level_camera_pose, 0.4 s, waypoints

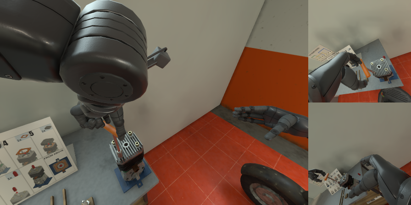R 303 269 252, -97 17 -14, -14 6 99, 96, tips 15 -12 123, 21 106 124, 4 106 125, -13 107 122, -28 104 102. L -107 230 196, 2 100 0, 76 -1 -65, 56, tips 15 -11 125, 24 -82 126, 6 -82 125, -10 -41 66, -21 -39 60. Base. Camera 639, 0 61 80, 100 0 0
R576567313403517486486506599096t500500500i500500500m500500500r500500500l500500500 L473558299502600500576499435056t500500500i500500500m500500500r500500500l500500500 B500500500

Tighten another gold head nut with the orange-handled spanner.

R576567313403518485486506599096 L471558301500600500600500509056r500500501 B501500500
